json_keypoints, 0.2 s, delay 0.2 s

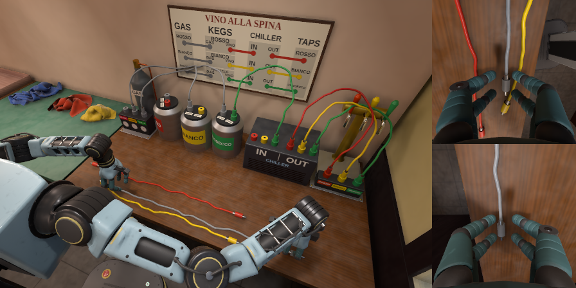R 237 -733 51, 1 0 -100, 98 -18 1, 25, tips 18 -21 131, 19 21 131, -19 21 131, -19 -21 131. L 349 -43 50, 0 0 -100, -99 16 0, 25, tips 19 20 131, 19 -20 131, -19 -21 131, -19 21 131. Base. Camera -94 -552 806, 70 15 -70, 20 -98 -1
{"right": {"points": [236.0, -733.0, 170.6, 214.9, -728.6, 50.5, 259.2, -736.6, 50.8], "thumb": [18.4, -20.5, 131.3], "index": [18.6, 20.6, 131.1], "middle": [-18.6, 20.7, 131.0], "ring": [-18.6, -20.6, 131.2]}, "left": {"points": [348.8, -42.5, 169.5, 326.8, -39.2, 49.5, 370.9, -46.2, 49.6], "thumb": [18.7, 20.5, 131.0], "index": [18.6, -20.3, 130.8], "middle": [-18.6, -21.0, 130.6], "ring": [-18.6, 20.8, 130.9]}, "base": [0.0, 0.0, 0.000]}

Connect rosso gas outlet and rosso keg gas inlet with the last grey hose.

{"right": {"points": [234.9, -733.9, 167.5, 212.9, -730.0, 47.5, 257.1, -737.8, 47.5], "index": [18.6, 21.0, 131.2], "middle": [-18.6, 21.5, 130.8], "ring": [-18.6, -20.5, 131.3]}, "left": {"points": [347.1, -44.0, 165.8, 325.2, -40.0, 45.8, 369.4, -47.4, 45.8], "thumb": [18.7, 20.6, 130.7], "index": [18.6, -20.9, 130.4], "middle": [-18.6, -21.8, 130.7], "ring": [-18.6, 21.5, 130.9]}}
